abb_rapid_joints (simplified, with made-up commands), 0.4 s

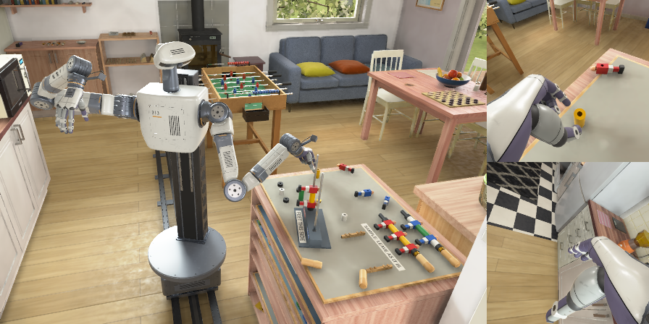R joints 116 73 -63 133 -81 104 -119, 360 -270 355, 0 0 -100, 100 0 0, 96, tips 15 -12 123, 21 106 124, 4 106 125, -13 107 122, -28 104 102. L joints 35 15 100 127 -52 -78 51, -12 664 64, 6 51 -86, 100 -10 1, 23, tips 15 -21 125, 15 -73 125, 7 -44 74, -10 -40 66, -21 -39 60. Torso joints 643. Base. Camera 1520 584 932, -86 -15 -49, -18 98 2
T_ROB_R: MoveAbsJ [116.0,73.0,-62.7,133.3,-80.7,104.3,-119.3], v10, fine, tool0;
T_ROB_R: g_MoveTo 96.0;
T_ROB_R: Set_thumb [14.9,-12.0,123.1];
T_ROB_R: Set_index [21.1,105.7,124.2];
T_ROB_R: Set_middle [3.9,106.3,125.3];
T_ROB_R: Set_ring [-12.5,106.7,121.6];
T_ROB_R: Set_little [-28.1,104.4,102.2];
T_ROB_L: MoveAbsJ [35.1,14.7,100.0,126.9,-51.6,-77.9,51.4], v10, fine, tool0;
T_ROB_L: g_MoveTo 22.6;
T_ROB_L: Set_thumb [15.1,-20.9,124.7];
T_ROB_L: Set_index [15.1,-73.1,125.3];
T_ROB_L: Set_middle [6.5,-43.9,74.5];
T_ROB_L: Set_ring [-10.1,-40.0,66.1];
T_ROB_L: Set_little [-21.1,-39.4,59.6];
Set_torso [643.4];
Set_base [0.0,0.0,0.0];

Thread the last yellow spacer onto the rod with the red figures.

T_ROB_L: MoveAbsJ [34.6,14.1,101.5,122.8,-51.1,-74.4,54.6], v80, fine, tool0;
T_ROB_L: g_MoveTo 22.4;
T_ROB_L: Set_thumb [15.3,-20.7,124.7];
T_ROB_L: Set_index [15.0,-73.1,125.3];
T_ROB_L: Set_middle [6.5,-43.9,74.6];
T_ROB_L: Set_ring [-10.2,-39.9,65.9];
T_ROB_L: Set_little [-20.8,-39.4,59.7];
Set_base [0.1,0.0,0.0];
